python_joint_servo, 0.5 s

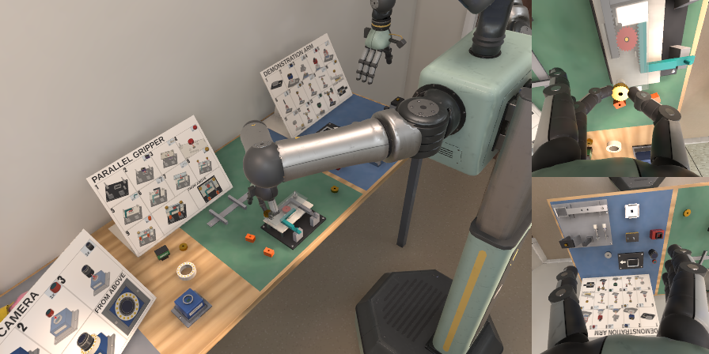R joints 138 37 -123 122 -70 31 79, 446 -188 343, 0 0 -100, 0 100 0, 126, tips 0 -75 145, 23 74 147, 0 74 147, -23 74 147. L joints 93 63 -115 106 -69 -5 118, 460 371 82, -1 0 -100, -97 24 1, 19, tips 0 19 144, 23 -83 144, 0 -17 146, -23 -78 145. Torso joints 769. Base. Camera -267 995 1098, 56 -49 -67, -71 -69 -9
right.servo_j([2.411, 0.648, -2.143, 2.123, -1.216, 0.539, 1.381])
right.gripper.move(0.126)
right.move_thumb(0.000, -0.075, 0.145)
right.move_index(0.023, 0.074, 0.147)
right.move_middle(0.000, 0.074, 0.147)
right.move_ring(-0.023, 0.074, 0.147)
left.servo_j([1.623, 1.097, -2.005, 1.850, -1.196, -0.080, 2.061])
left.gripper.move(0.019)
left.move_thumb(0.000, 0.019, 0.144)
left.move_index(0.023, -0.083, 0.144)
left.move_middle(0.000, -0.017, 0.146)
left.move_ring(-0.023, -0.078, 0.145)
torso.move(0.769)
base.move(0.000, 0.000, 0.000)

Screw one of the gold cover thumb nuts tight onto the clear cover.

right.servo_j([2.414, 0.646, -2.142, 2.120, -1.219, 0.544, 1.379])
left.servo_j([1.692, 1.081, -2.103, 1.857, -1.159, -0.059, 0.938])
left.gripper.move(0.004)
left.move_thumb(0.000, 0.010, 0.141)
left.move_index(0.023, -0.088, 0.140)
left.move_middle(0.000, 0.000, 0.140)
left.move_ring(-0.023, -0.077, 0.145)
torso.move(0.767)
